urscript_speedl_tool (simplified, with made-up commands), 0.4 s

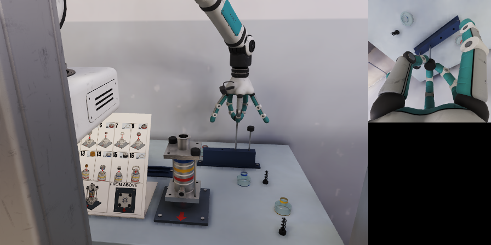R 191 322 955, 0 100 -1, 12 1 99, 19, tips 0 -17 146, 90 -29 145, 11 15 146, -10 14 146, -97 -31 142. Base. Camera 520, 0 34 94, 100 1 0

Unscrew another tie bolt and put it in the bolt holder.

speedl(in_tool([0.000, 0.001, 0.079, 0.00, 0.00, 0.00]), a=5)
rq_move(247)
set_thumb([0.000, 0.000, 0.000])
set_index([0.000, 0.000, 0.000])
set_middle([0.000, 0.000, 0.000])
set_ring([0.000, 0.000, 0.000])
set_little([0.000, 0.000, 0.000])
set_base([0.000, 0.000, 0.000])
